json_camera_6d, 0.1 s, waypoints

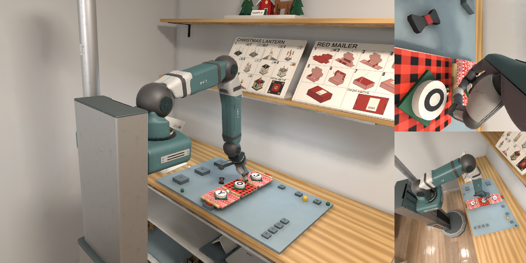R 243 238 1423, 44 89 14, 12 -21 97, 3, tips 18 34 106, 18 60 107, 7 44 67. Base. Camera 1582, 5 -95 -30
{"arm": {"position": [0.243, 0.238, 1.423], "rotation": [-0.888, 0.415, 0.198, 0.119, -0.209, 0.971], "gripper": 0.003, "thumb": [0.018, 0.034, 0.106], "index": [0.018, 0.060, 0.107], "middle": [0.007, 0.044, 0.067]}, "base": [0.000, 0.000, 0.000]}

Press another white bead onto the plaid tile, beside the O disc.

{"arm": {"position": [0.242, 0.242, 1.423], "rotation": [-0.886, 0.417, 0.203, 0.125, -0.206, 0.971], "gripper": 0.001, "thumb": [0.018, 0.035, 0.105], "index": [0.019, 0.057, 0.106], "middle": [0.007, 0.044, 0.066]}, "base": [0.000, 0.000, 0.000]}
